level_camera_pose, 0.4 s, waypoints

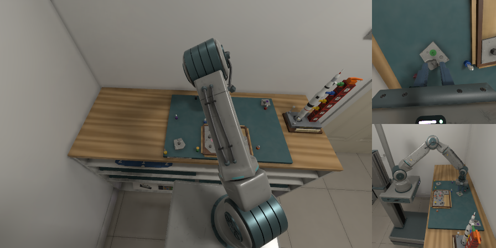R 139 686 610, -1 100 0, -19 0 -98, 24. Base. Camera 755, 0 82 58, 100 0 0
R535671402499600500481500402024 B500500500

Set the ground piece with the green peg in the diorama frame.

R535678402
